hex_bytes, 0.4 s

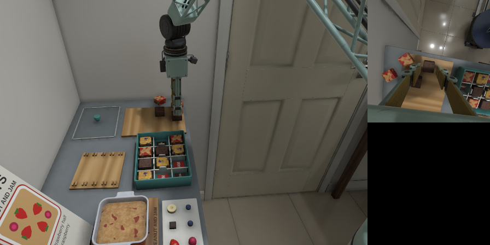R -30 600 934, 0 100 0, 14 0 -99, 54. Camera 677, 0 59 81, 100 0 0

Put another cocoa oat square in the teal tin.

7FD7FF8D0800800800B16
